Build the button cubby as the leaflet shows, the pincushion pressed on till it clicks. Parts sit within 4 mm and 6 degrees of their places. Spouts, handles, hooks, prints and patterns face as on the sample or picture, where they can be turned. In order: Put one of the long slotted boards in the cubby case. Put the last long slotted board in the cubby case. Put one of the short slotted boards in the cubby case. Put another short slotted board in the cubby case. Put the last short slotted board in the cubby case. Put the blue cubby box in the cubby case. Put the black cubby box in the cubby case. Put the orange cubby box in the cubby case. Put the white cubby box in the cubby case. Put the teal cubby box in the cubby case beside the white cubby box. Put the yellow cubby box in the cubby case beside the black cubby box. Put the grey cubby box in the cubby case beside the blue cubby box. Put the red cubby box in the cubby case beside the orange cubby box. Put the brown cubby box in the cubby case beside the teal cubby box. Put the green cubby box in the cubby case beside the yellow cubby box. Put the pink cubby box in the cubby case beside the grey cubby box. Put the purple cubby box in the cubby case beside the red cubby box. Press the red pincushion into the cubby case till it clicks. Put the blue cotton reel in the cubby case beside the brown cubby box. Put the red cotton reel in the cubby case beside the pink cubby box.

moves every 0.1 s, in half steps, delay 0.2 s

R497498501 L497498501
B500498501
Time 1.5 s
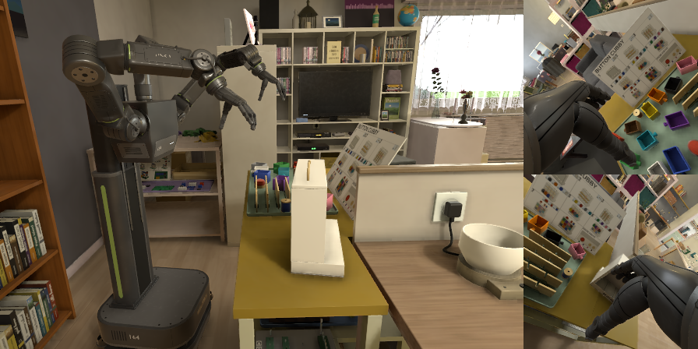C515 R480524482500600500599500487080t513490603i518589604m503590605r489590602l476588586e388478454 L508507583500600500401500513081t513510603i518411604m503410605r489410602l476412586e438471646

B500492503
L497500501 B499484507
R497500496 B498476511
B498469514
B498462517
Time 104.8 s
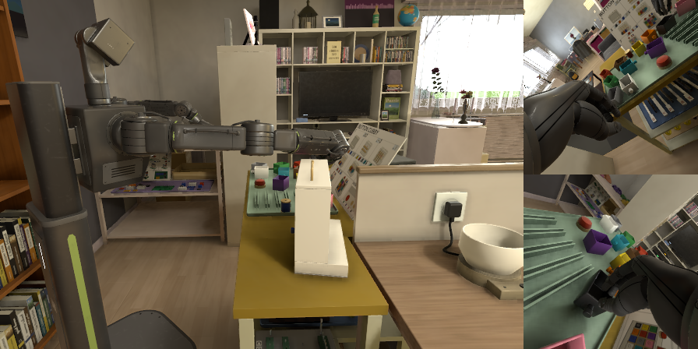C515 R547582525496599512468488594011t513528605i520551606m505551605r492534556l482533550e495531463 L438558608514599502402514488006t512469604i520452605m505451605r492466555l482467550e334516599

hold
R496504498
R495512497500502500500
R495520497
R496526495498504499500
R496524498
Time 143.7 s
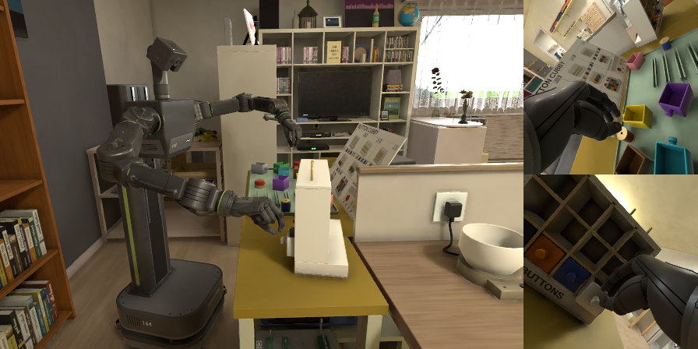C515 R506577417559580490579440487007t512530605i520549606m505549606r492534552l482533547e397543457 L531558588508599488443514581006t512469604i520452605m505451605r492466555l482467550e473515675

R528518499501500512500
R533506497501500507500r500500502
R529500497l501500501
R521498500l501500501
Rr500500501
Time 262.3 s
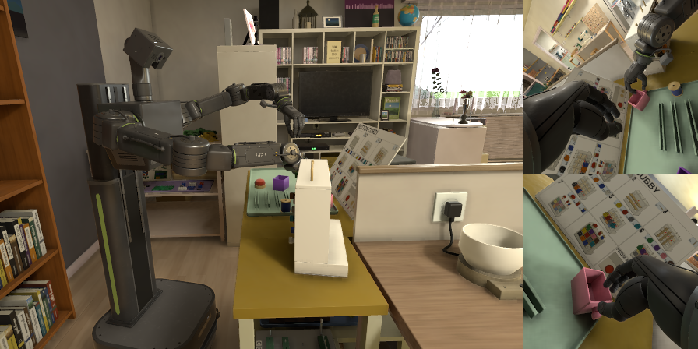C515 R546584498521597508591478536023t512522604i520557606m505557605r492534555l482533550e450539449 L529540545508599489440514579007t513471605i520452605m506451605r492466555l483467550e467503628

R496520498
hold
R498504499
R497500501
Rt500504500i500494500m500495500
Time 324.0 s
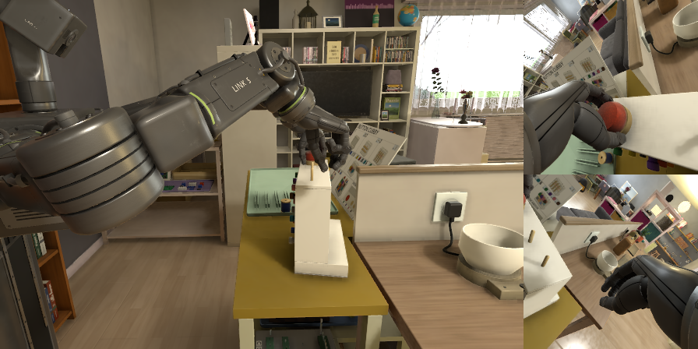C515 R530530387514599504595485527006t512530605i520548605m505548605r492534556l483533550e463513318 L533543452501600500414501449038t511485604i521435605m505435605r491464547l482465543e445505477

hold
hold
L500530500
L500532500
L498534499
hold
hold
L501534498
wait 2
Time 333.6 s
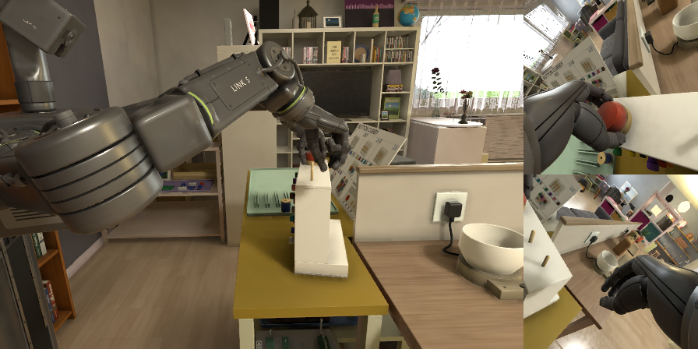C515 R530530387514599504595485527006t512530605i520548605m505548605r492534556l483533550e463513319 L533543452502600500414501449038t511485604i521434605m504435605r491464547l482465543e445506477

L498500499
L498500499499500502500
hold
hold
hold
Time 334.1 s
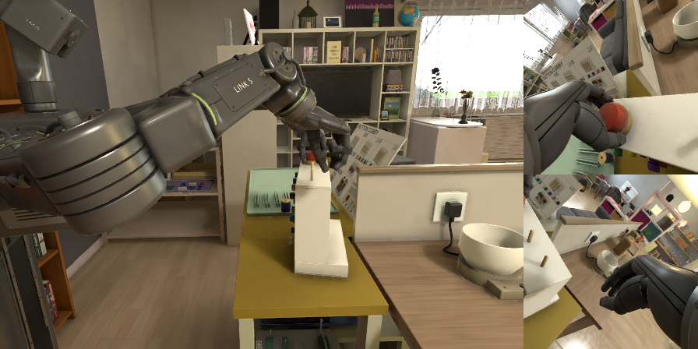C515 R531531387514599504595486527006t512530605i520548605m505548605r492534556l483533550e463513318 L533543452501600500414501449038t511486604i521435605m504436605r491464547l482465543e445506477

hold
L496500498
L496498498
L496496498
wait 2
L496496498500500500500
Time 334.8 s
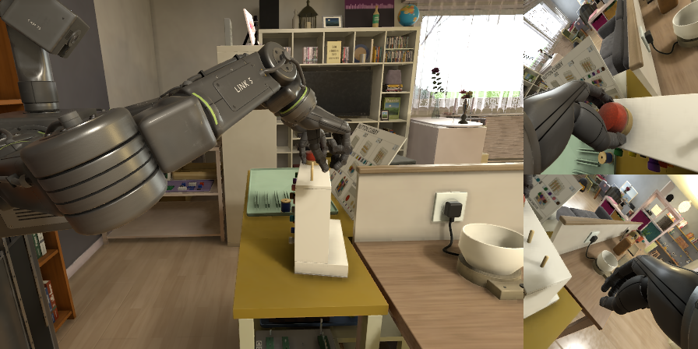C515 R531530387514599504595486527006t512530605i520548605m505548605r492534556l483533550e463513318 L533543452501600500414501449038t511486604i521435606m504436605r491464547l482465543e445505478

hold
hold
hold
L498496499
L496494498
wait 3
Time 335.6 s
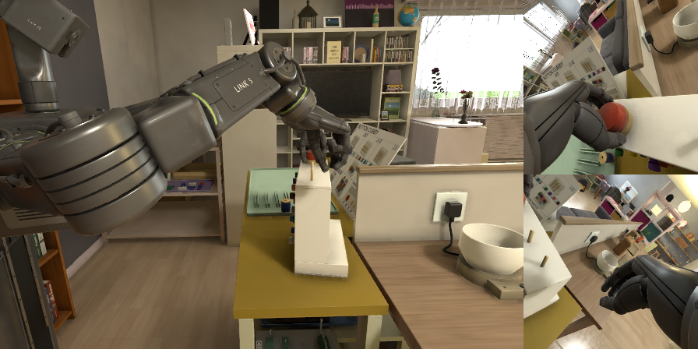C515 R531530387514599504595486527006t512530605i520548605m505548605r492534556l483533550e463513318 L533542452500600500414500449038t511486604i521435606m504436605r491464547l482465543e445505477

L496496498
L496494498
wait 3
L496500498
L496502498t503473493i498514497m500513496
Lt501491499i499505499m500504499
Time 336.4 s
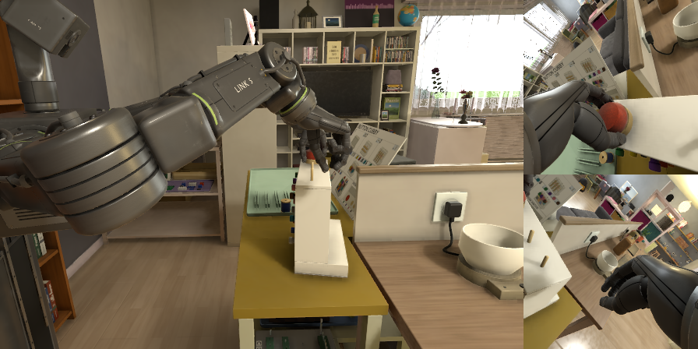C515 R531530387514599504595486527006t512530605i520548605m505548605r492534556l483533550e463513318 L533542452500600500414500449038t511486604i521435606m504436605r491464547l482465543e445505477

L496502498t500501500i500499500m500499500
Lt501501500i500499500
Lt501501500i500498500m500498500
L497500501t501502500i500498500m500498500
Lt501506500i500495500m500495500r500501501l500500501
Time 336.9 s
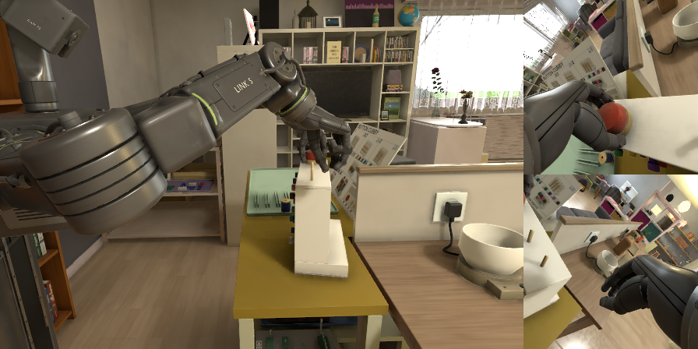C515 R531531387514599504595486527006t512530605i520548605m505548605r492534556l483533550e463513318 L533542452500600500414500449042t510488604i521433606m504434605r491464547l482465543e445505477

Lt502509500i500492500m501491500r500502503
Lt502506500i499495500m501493500r500501505l500501503
Lt501502500i499498500m501498500l501502505
Lr500500502
Lr500500502l500500502
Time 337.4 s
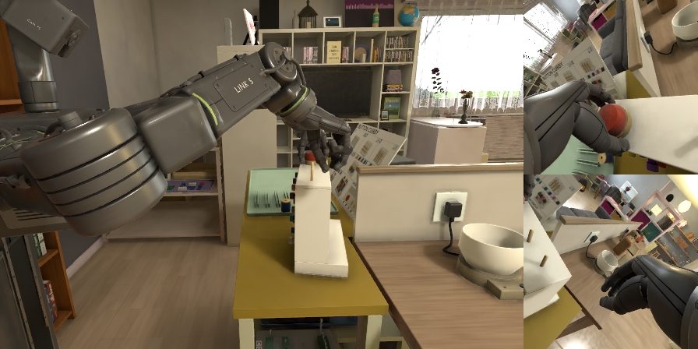C515 R531531387514599504595486527006t512530605i520548605m505548605r492534556l483533550e463513318 L533542452500600500414500449057t512496604i521426606m505426605r491466550l481465544e445505477

Ll500500501
Lr500500502l500500501
hold
Lr500500502
L495496502l501500501
L496484500
L496470500
L496458498
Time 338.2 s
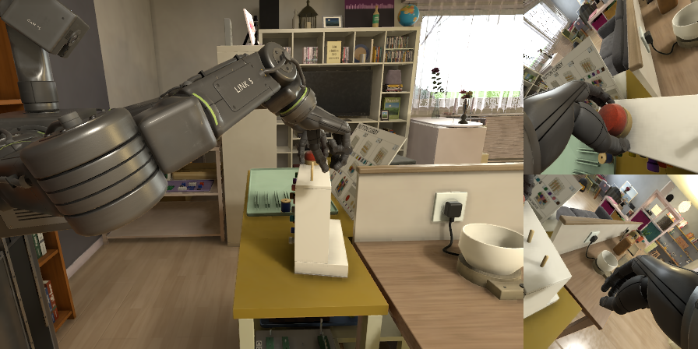C515 R531531387514599504595486527006t512530605i520548605m505548605r492534556l483533550e463513318 L533542452500600500414500449056t512495604i520426606m505427605r491466555l482467549e445505477

L496454498t500496501i500501500m500503500
L498462499t500494501i500504500m500505500
L497474501t500494500m500505500
Li500504500m500505500
Lt500497500i500504500m500505500
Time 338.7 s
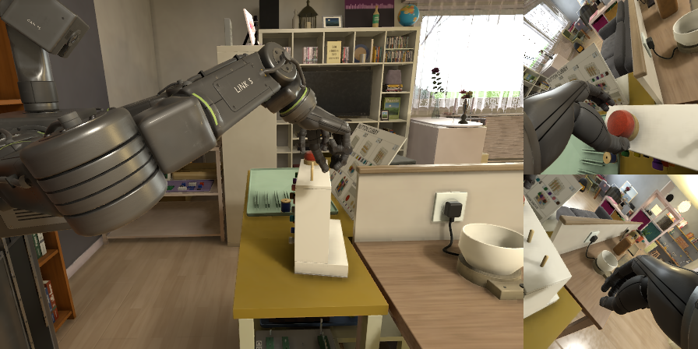C515 R531531387514599504595486527006t512530605i520548605m505548605r492534556l483533550e463513318 L533534451500600500414500449050t512491605i520428606m505430605r491466555l482467550e445502474

Lt500496500i500504500m500505500
Lt500496500i500505500m500505500
Lt500496500i500505500m500505500
Lt500496500i500506500m500505500
Lt500496500i500506500m500505500
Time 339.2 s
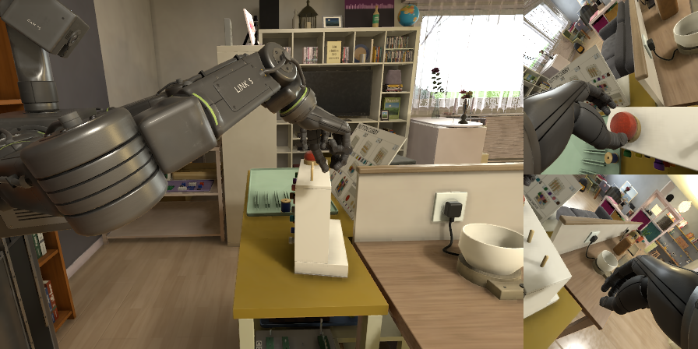C515 R531531387514599504595486527006t512530605i520548605m505548605r492534556l483533550e463513318 L533533451500600500414500449039t513486605i520434606m505436605r491466555l482467550e445502474

Lt500496500i500506500m500505500
Lt500496500i500506500m500505500
Lt500495500i500506500m500505500
Lt500495500i500506500m500505500
Lt500495500i500506500m500505500
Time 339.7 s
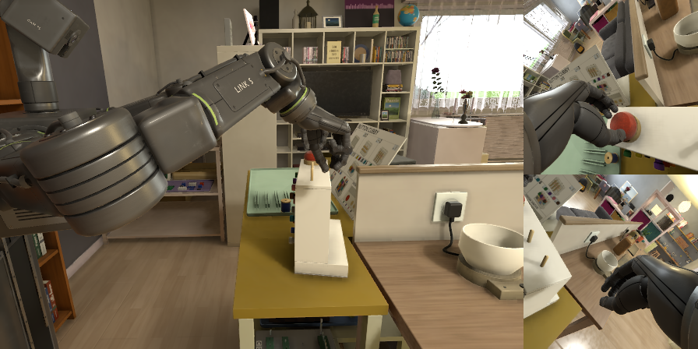C515 R531531387514599504595486527006t512530605i520548605m505548605r492534556l483533550e463513318 L533533451500600500414500449025t513481605i520443606m505444605r491466555l482467550e445502474

Lt500495500i500507500m500505500
Lt500495500i500507500m500505500
Lt500495500i500507500m500505500
Lt500495500i500506499m500505500
Lt500495500m500505500
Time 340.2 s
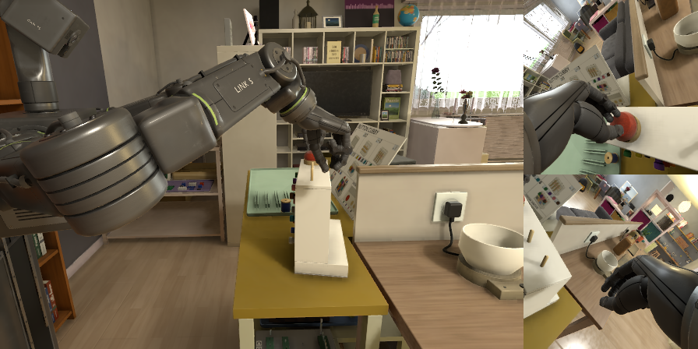C515 R531531387514599504595486527006t512530605i520548605m505548605r492534556l483533550e463513318 L533533451500600500414500449010t513474605i520452606m505451605r491466555l482467550e445502474

Lt500494500m500504500
Lt500494500i500501500
Lt500497499m500501499
L496504503t501490496i499505498m500505497r500500499l500500499
L496510503t502482492i497509496m499509495r500500498l500500498
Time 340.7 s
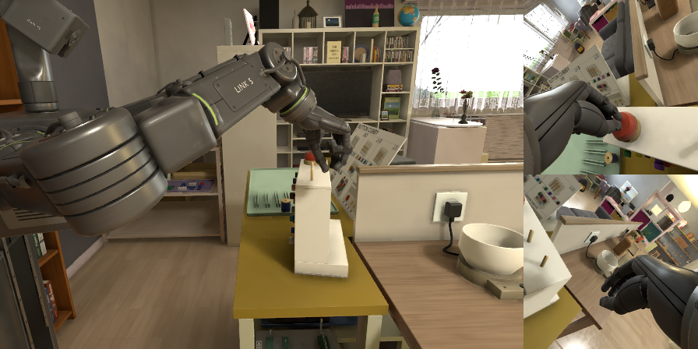C515 R531531387514599504595486527006t512530605i520548605m505548605r492534556l483533550e463513318 L533533451500600500414500449000t513467605i520458605m505458606r491466555l482467550e445502474

L495514502t503476489i496512495m499511494
L496516500t501486495i498506498m500506497r500500498l501500498
L496520500t502489495r500500498l501500498
L496524503501500503500t503481491i497511495m500509495r500500498
L499528502t503480489r500500498l500500498
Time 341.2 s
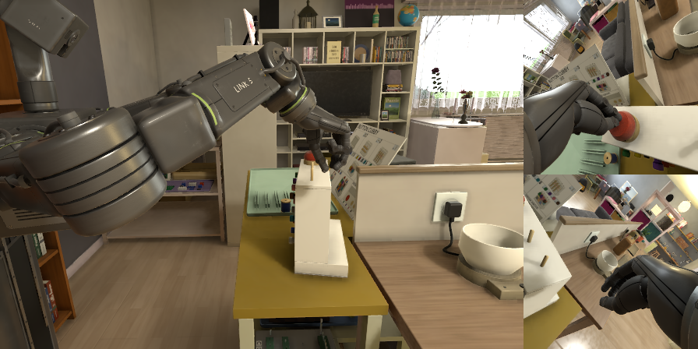C515 R531530387514599504595486527006t512530605i520548605m505548605r492534556l483533550e463513318 L533534451501600500414501449000t512461603i519459605m504460604r491466553l482467548e445502475

L499530502t503476487i496513493m498511493r500500498l500500498
Lt504475486i496514493r500500498
L496530503t505473483i496515491m500512491r500500498l500500498
Lt504475485i496514493m499512492r500499498l500499498
L496532498t503477487i496512494m499511493
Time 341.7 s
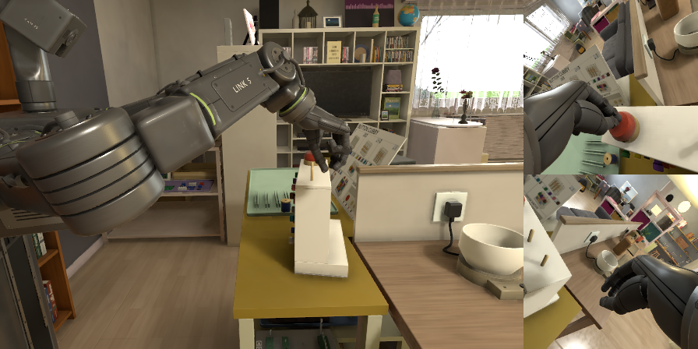C515 R531530387514599504595486527006t512530605i520548605m505548605r492534556l483533550e463513318 L533535451502600501414502449000t513460603i519460605m505461604r492466550l482467545e445503474

Lt504475484i495513493m499513491r500499499
Li496514492r500499499l500499499
hold
Lt504478487i496512494m499511493r500499498
Lt502486492i498507497m499507496l500499498
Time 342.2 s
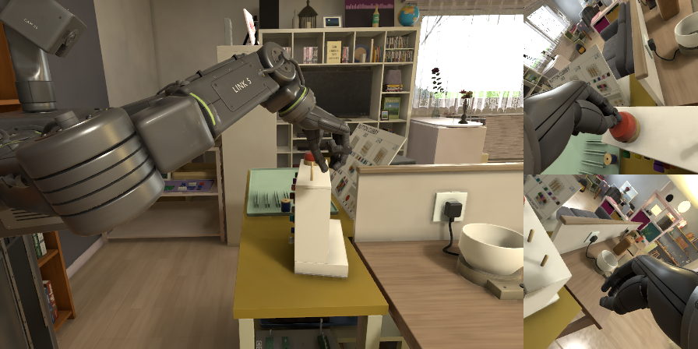C515 R531530387514599504595486527006t512530605i520548605m505548605r492534556l483533550e463513319 L533535452502600500414502449000t512459602i520461604m504461604r492465548l482465543e445503474

Lt500494497i500503500m499503499r500499498
Lt498503500i501499501m499499501
Lt497503500r500500501l500501502
Lm499498501r500501504l501502504
L502502501500500500500t500488494i499505498m499504498
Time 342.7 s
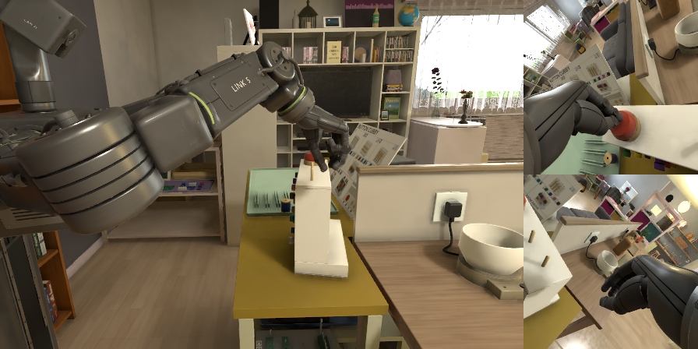C515 R530530387514599504595485527006t512530605i520548605m505548605r492534556l483533550e463513319 L533535452502600500414502449000t513461603i521460605m505461604r492464546l481464541e445503474

L500504500499500502500t503477487i497510495m499509494
L499504497500502504500t504473484i496512493m499512492r500500499l500499500
L495494497l500499499
L493486501t503477487i498509496m498510494
L494484503t502493496i501497500m500497499r500500501l500501501
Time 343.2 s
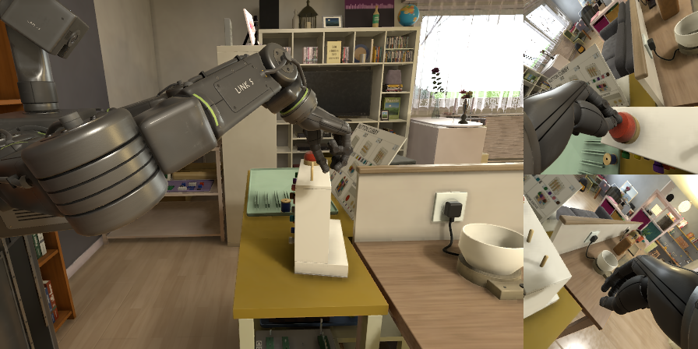C515 R531531387514599504595486527006t512530605i520548605m505548605r492534556l483533550e463513318 L534535451501600500414501449000t513459602i518461604m505462603r492465549l482466545e445503473

L494484503t501520504i503477503m501478503r500502503l500501502
Lt501533503i503467502m500469503r500500505l501502505
Li503469500m501470502r500501503l500500503
Lt500524500i500482498m499481499r500500502l500500503
Li500492499r500500502
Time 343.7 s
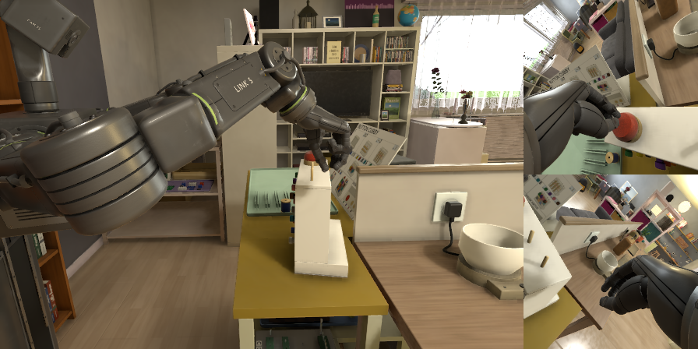C515 R531530387514599504595486527006t512530605i520548605m505548605r492534556l483533550e463513318 L533532451500600500414500449027t513479605i520439607m506439606r492466552l482467547e445502473

hold
Lm500499500l500500501
Lr500500501
Lr500501501l501501501
L496504503
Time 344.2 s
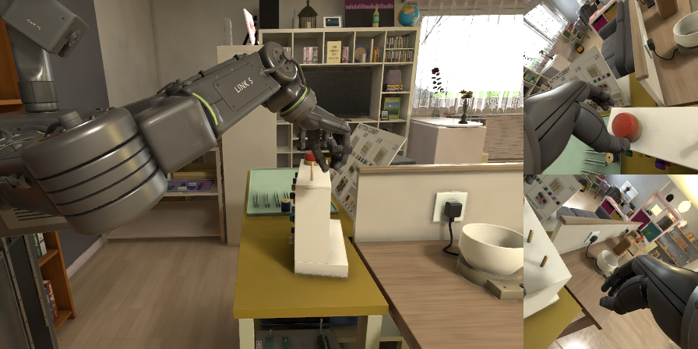C515 R531530387514599504595486527006t512530605i520548605m505548605r492534556l483533550e463513318 L533532451500600500414500449056t513495604i520426606m505426605r492466555l482467550e445502473

L495508502498498499500
L494514503
L494520503
L495528504
L496532503
L496534503
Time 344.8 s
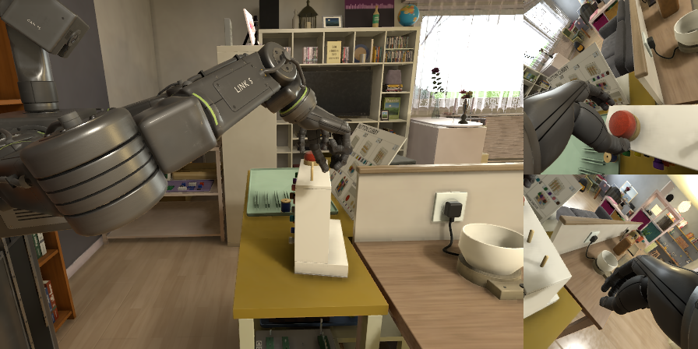C515 R531530387514599504595486527006t512530605i520548605m505548605r492534556l483533550e463513318 L533535452500600500414500448056t513495604i520426606m505426605r492466555l483467550e445503474

L496530500
hold
hold
L496500503
L496500503t500495500i500502499m500505500
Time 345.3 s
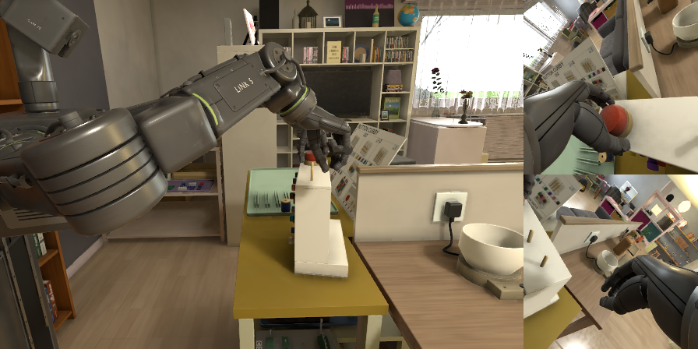C515 R531531387514599504595486527006t512530605i520548605m505548605r492534556l483533550e463513318 L533541452500600500414500448056t513495604i520426606m505426605r492466555l483467550e446506477

Lt500494500i500503499
Li500504500m500505500
Lt500495500i500505500m500505500
Lt500496500i500506500m500505500
Lt500496500m500499500
Lt500501500i500501500m500501500
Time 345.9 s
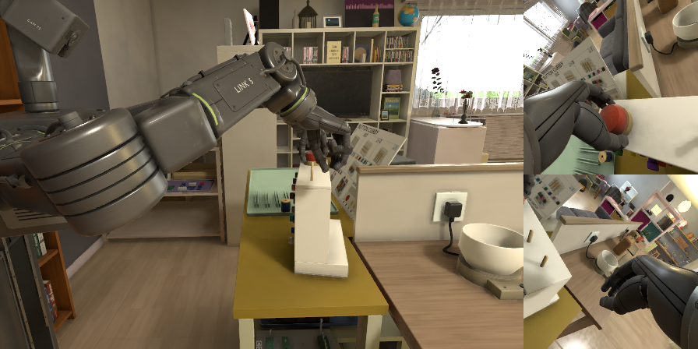C515 R531531387514599504595486527006t512530605i520548605m505548605r492534556l483533550e463513318 L533542452500600500414500448046t513489604i520430605m505431605r492466555l483467550e446506477

Lt500494499i500502500m500503499l500500499
Lt501487499i499506500m500508499r500500498l500500498
Lt501481497i499509499m500510498
Lt501483497r500500497l501500498
Lt502482497i499510499m500511498l501500498
Lr500500498
Lr500500498l500500498
Lr500500498l500500498
hold
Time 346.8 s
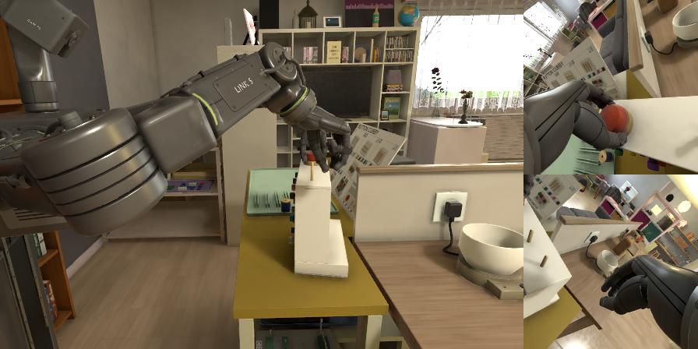C515 R531531387514599504595486527006t512530605i520548605m505548605r492534556l483533550e463513318 L533541452500600500414500449040t512486605i520434606m505433605r492467551l483467547e446506477

Lr500500498l500500498
hold
hold
L497498501r499499499l500499499
L497496501
hold
hold
L496494500r500499499l500499499
L496492500
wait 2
L495498502
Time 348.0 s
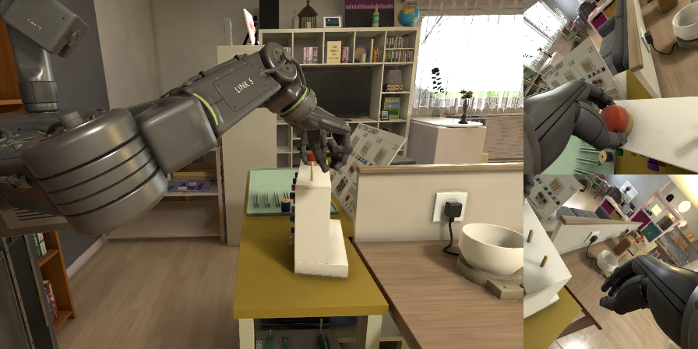C515 R531531387514599504595486527006t512530605i520548605m505548605r492534556l483533550e463513318 L533541452500600500414499448040t512487605i520434606m505433605r492465547l482465543e446506477

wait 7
Lt503483497m500510498r500499500
Lt501492499i500504499m500505499
L496492500t500501500i500499500m500499500r500501500
Lr500501500
Lt500502500i500498500m500498500
L496494503t500502500i500498500m500498500
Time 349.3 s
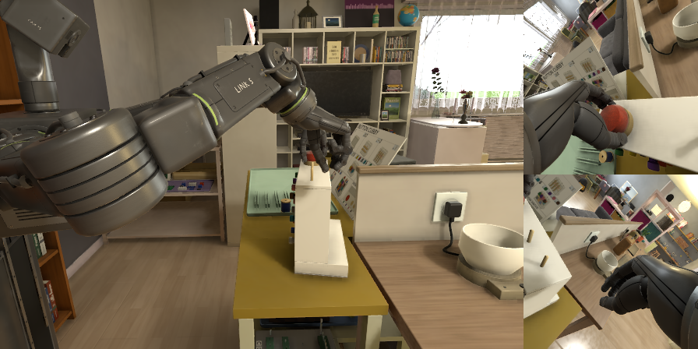C515 R531531387514599504595486527006t512530605i520548605m505548605r492534556l483533550e463513318 L533541452500600500414500449042t512487605i520433605m505433606r492465547l482465543e446506477

L496496503t500503500i500497500m500497500
Lt500506500i500494500m500494500r500500503l500501503
Li500496500m500496500r500501503
Lm500498500r500501506l500501505
hold
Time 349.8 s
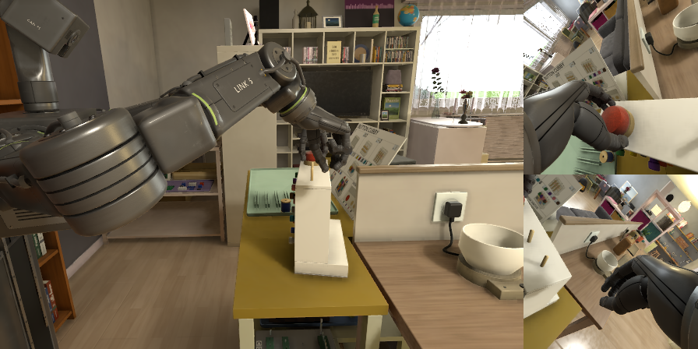C515 R531530387514599504595486527006t512530605i520548605m505548605r492534556l483533550e463513318 L533540452500600500414500448050t512491605i520429606m505428606r492465548l482466543e446505476

Ll500500502
Lr500500502l500500501
Ll500500501
hold
L495492502r500500501l500500501
L495482502l501500502
L495468502
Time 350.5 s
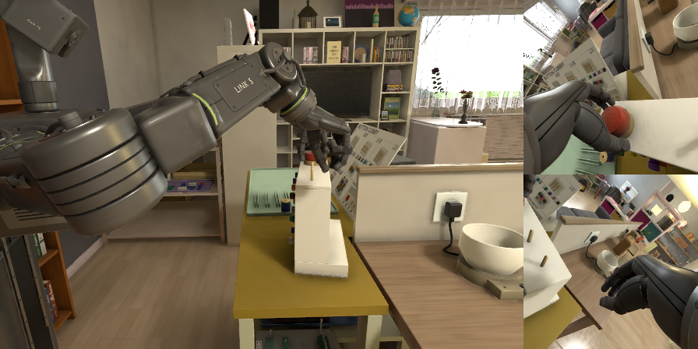C515 R531531387514599504595486527006t512530605i520548605m505548605r492534556l483533550e463513318 L533540452500600500414500448056t512495605i520426606m505426606r492467555l482467549e446506476

L491452504501502498500i500499500
L481454515501506498500t500495500i500505500m500506500e485466519
L462472532501514498500t500489500i500511500m500512500e474456561
L443500551500522500500m500512500e455452601
L426528567500530500500t500490500i500511500m500513500e441456623
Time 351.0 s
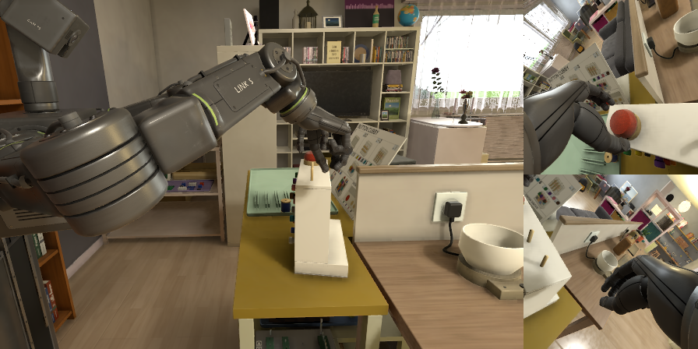C515 R531531387514599504595486527006t512530605i520548605m505548605r492534556l483533550e463513318 L532534452501600500414501450055t512494605i520427606m505427606r492467555l482467550e444502477

L415546577499534502500t500490500m500506500e432474631
L408554578499536502500t500497500i500507500m500506500
L409554576499536502500t500496500
L413550573499534502500t501498499i499503499m500503499
L427542563499528502500t501491498i499505499m500504498r500499499l500500499
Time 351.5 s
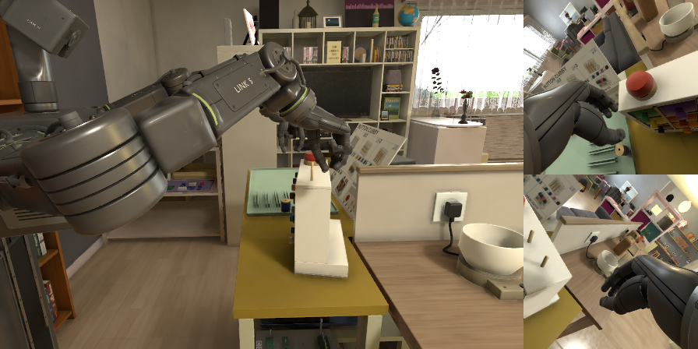C515 R531530387514599504595486527006t512530605i520548605m505548605r492534556l483533550e463513318 L517539466501600501405502469025t512480605i520441606m505442606r492467555l482467550e432494503

L445532548499522502500t500498500i500501500m500500499r500499500
L467520528499514502500m500499500
L483510514r500500501l500501500
Li500499500
hold
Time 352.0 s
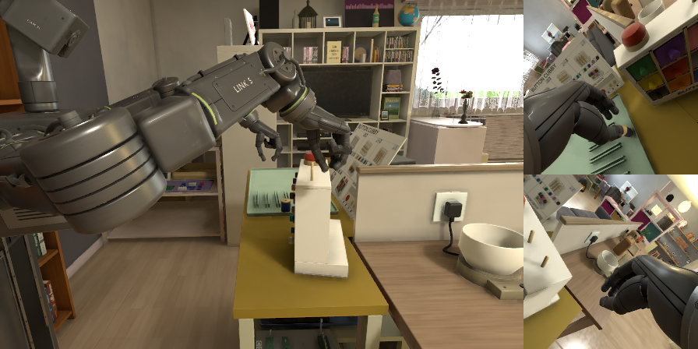C515 R531530387514599504595486527006t512530605i520548605m505548605r492534556l483533550e463513318 L503548479501600500401501489018t513476604i520446605m505445605r492466555l482467550e418499522

hold
hold
hold
L498498499
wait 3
B501501499
B506507493
B515517482
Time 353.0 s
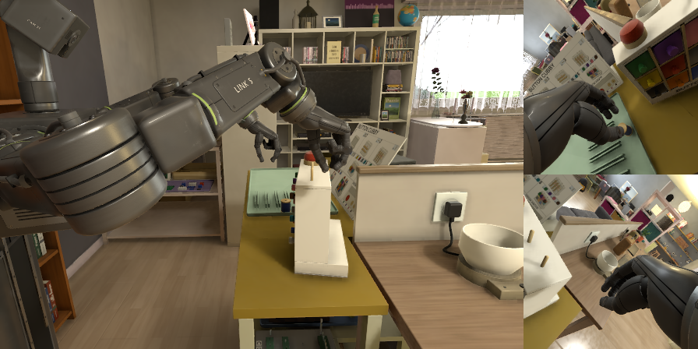C515 R531531387514599504595486527006t512530605i520548605m505548605r492534556l483533550e463513318 L503548479501600500401501490020t512477605i520445605m505445605r492466556l482468550e418500522

L502502505500500500500 B526528470
B534537461
B539542456
B541544454
B540542455
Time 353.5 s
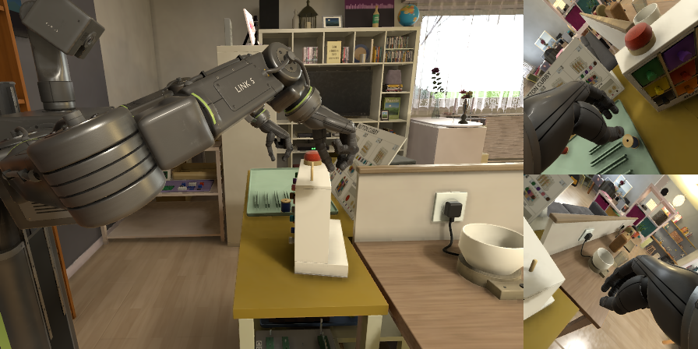C515 R535530387514599503597486519006t512530605i520548605m505548605r492534556l483533550e462513325 L514548481501600500400501498020t512477605i520445605m505445605r492466556l482468550e433500531

B535537460
L495496497 B527529469
B517519479
B507508491
hold
